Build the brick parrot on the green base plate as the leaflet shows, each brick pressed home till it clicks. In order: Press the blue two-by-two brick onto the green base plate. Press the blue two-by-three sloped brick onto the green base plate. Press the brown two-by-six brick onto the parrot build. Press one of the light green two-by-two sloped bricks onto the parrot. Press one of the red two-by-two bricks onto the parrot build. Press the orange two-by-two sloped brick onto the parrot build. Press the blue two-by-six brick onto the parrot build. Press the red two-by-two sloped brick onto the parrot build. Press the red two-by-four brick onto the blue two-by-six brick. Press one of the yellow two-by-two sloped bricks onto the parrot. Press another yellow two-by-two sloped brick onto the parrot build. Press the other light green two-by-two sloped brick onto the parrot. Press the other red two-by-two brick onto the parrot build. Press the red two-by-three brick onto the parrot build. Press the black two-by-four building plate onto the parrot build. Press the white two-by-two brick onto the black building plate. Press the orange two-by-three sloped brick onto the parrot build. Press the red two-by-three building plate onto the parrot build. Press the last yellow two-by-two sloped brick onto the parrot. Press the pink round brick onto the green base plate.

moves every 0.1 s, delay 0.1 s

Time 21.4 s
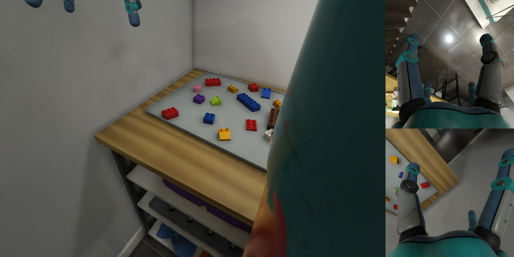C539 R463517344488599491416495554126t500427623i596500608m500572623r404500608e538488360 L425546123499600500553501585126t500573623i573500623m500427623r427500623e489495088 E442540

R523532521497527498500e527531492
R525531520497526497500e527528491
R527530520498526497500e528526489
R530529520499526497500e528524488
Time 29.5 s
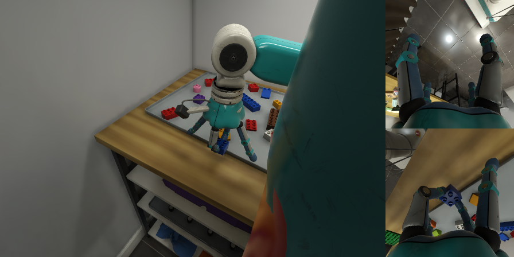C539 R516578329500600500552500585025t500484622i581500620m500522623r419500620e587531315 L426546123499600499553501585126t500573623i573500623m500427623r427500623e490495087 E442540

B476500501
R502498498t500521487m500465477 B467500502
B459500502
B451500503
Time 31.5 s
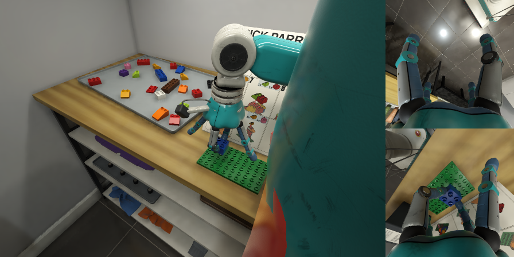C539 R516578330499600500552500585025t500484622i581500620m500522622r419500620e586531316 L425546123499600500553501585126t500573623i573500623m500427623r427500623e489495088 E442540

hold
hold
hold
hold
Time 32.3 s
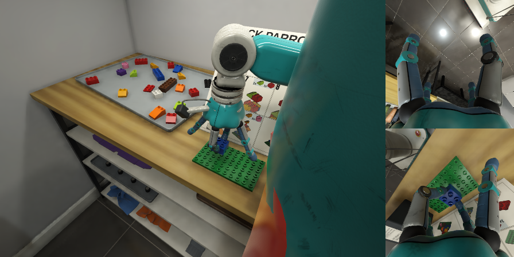C539 R516578329500600500552500585025t500484622i581500620m500522622r419500620e586531316 L426546123499600500553501585126t500573623i573500623m500427623r427500623e489495088 E442540

hold
hold
R505505501500501500500 B500500500
R510511502500502500500
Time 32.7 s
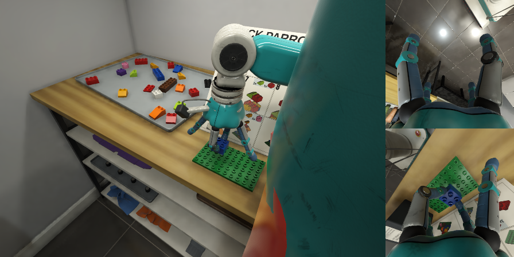C539 R517579330500600500553500585025t500484622i581500620m500522622r419500620e587531315 L426546123499600500553501585126t500573623i573500623m500427623r427500623e489495088 E442540

R512512502
R510510501500501500500
R505506501
Rt500521488i503500498m500465476r497500498
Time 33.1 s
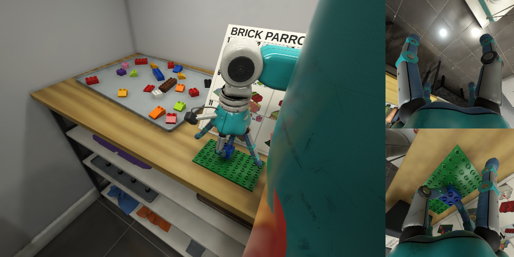C539 R520583330500600500554500584025t500484622i581500620m500522622r419500620e590530313 L425546123499600500553501585126t500573623i573500623m500427623r427500623e489495088 E442540

R500500500
hold
hold
hold
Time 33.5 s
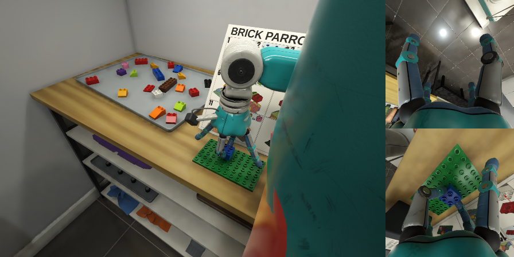C539 R520584330500600500554500584025t500483623i581500620m500521622r419500620e590530313 L425546123499600500553501585126t500573623i573500623m500427623r427500623e489495088 E442540

R499500499500501499500
R498502499
R496503499501501500500
R496502499
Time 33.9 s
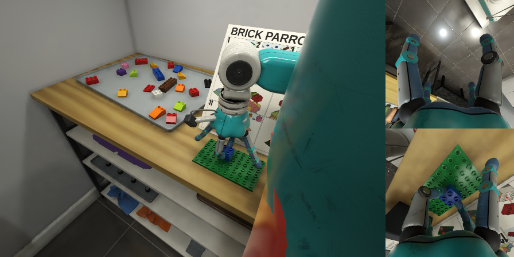C539 R520585330500600501555499583025t500483623i581500620m500521622r419500620e589531312 L426546123499600500553501585126t500573623i573500623m500427623r427500623e489495088 E442540

R497502499501501500500
R499502499
R500502500
R500502500
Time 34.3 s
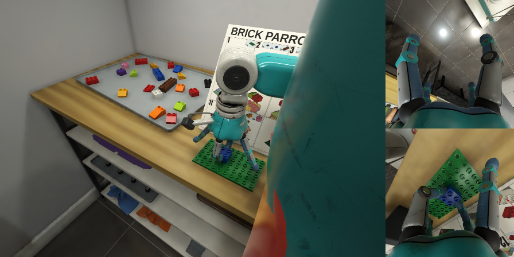C539 R519586330500600502556498583025t500483623i581500620m500521622r419500620e589532312 L426546123499600500553501585126t500573623i573500623m500427623r427500623e489495088 E442540

R500503500
R500505500
R500506499
R500507499t500523486m500467478
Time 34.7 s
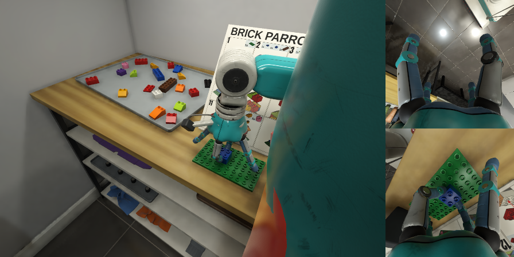C539 R519587330500600502556498583025t500483623i581500620m500521622r419500620e588532312 L425546123499600500553501585126t500573623i573500623m500427623r427500623e489495088 E442540

R500508500
R500510500
R500512500t500523486m500467480
R500499501
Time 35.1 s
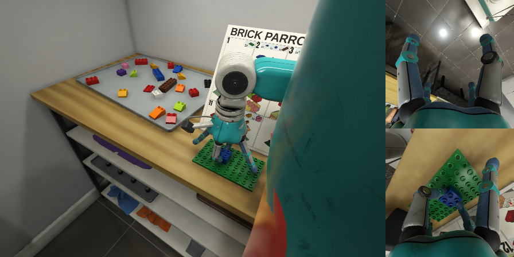C539 R519588330500600502556498583024t500484622i581500620m500522621r419500620e588532312 L425547123499600500553501585126t500573623i573500623m500427623r427500623e489495088 E442540

hold
hold
hold
hold
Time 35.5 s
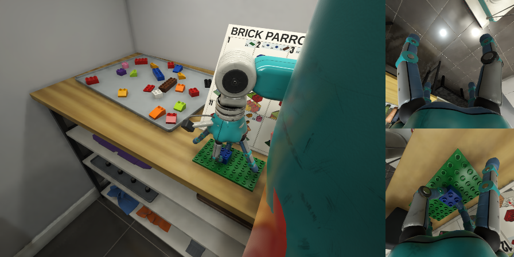C539 R519587330500600502556498583025t500484622i582500620m500522622r418500620e588532312 L426546123499600500553501585126t500573623i573500623m500427623r427500623e489495088 E442540

hold
R500491499
R500481499
R500468500
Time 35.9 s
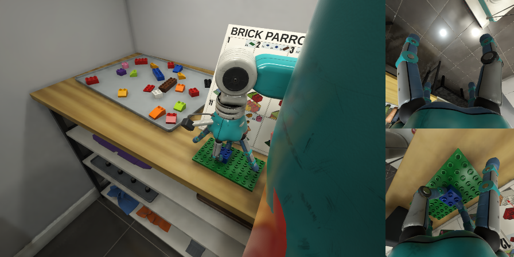C539 R519584330500600502556498583025t500484622i582500620m500522622r418500620e589532312 L426546123499600500553501585126t500573623i573500623m500427623r427500623e489495088 E442540

R499461500e499494513
R496462500e497488523
R494468501e495484530
R493477501e494486525
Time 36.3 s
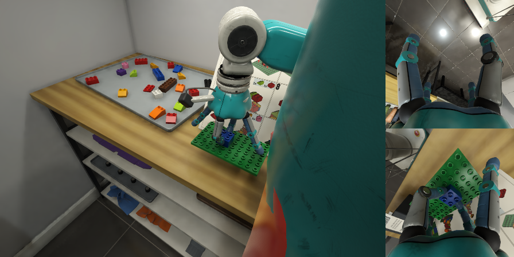C539 R517569330500600502556498583025t500484622i582500619m500522622r418500619e588527321 L425546123499600500553501585126t500573623i573500623m500427623r427500623e489495088 E442540

R494485501e494492517
Re496496508
R499497500
hold
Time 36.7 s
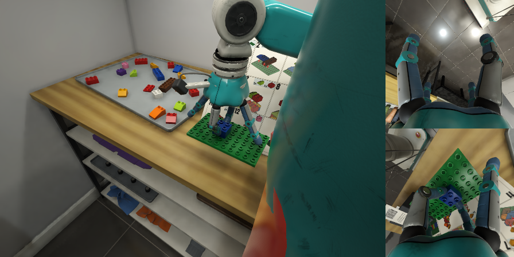C539 R516565330500600502556498583025t500484622i582500619m500522622r418500619e586525325 L426546123499600500553501585126t500573623i573500623m500427623r427500623e489495088 E442540

hold
B502500500
B507500500
B515500500
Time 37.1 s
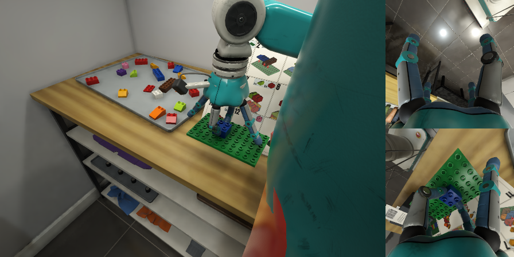C539 R515565330500600502556499583025t500484622i582500619m500522622r418500619e586525326 L425546123499600500553501585126t500573623i573500623m500427623r427500623e489495088 E442540

B523500500
B530500500
B537500501
B544500501
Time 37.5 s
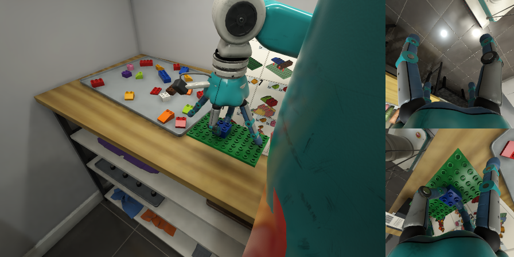C539 R516565330500600502556499583025t500484622i582500619m500522622r418500619e586525325 L425546123499600500553501585126t500573623i573500623m500427623r427500623e489495088 E442540

B551500501
B557500501
B562500501
B566500501
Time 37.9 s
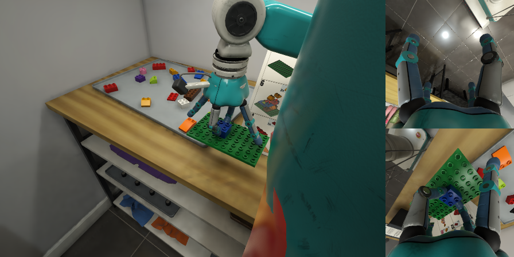C539 R516565330500600501556499583025t500484622i582500619m500522622r418500619e586525325 L426546123499600500553501585126t500573623i573500623m500427623r427500623e489495088 E442540

B569500501
B571500501
B572500500
R500499500 B572500500
